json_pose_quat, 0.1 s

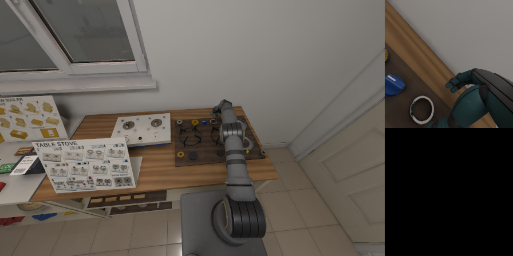R 712 -94 78, 2 0 -100, 100 0 2, 65, tips 13 1 104, 20 78 106, 6 78 106. Base. Head -6 49. Camera 18 151 754, 66 -7 -75, -10 -100 0
{"arm": {"position": [0.712, -0.094, 0.078], "rotation": [0.007, 0.707, 0.707, 0.007], "gripper": 0.065, "thumb": [0.013, 0.001, 0.104], "index": [0.020, 0.078, 0.106], "middle": [0.006, 0.078, 0.106]}, "base": [0.000, 0.000, 0.000], "head": [-0.099, 0.851]}

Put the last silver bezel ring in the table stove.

{"arm": {"position": [0.712, -0.087, 0.034], "rotation": [0.008, 0.707, 0.707, 0.007]}}
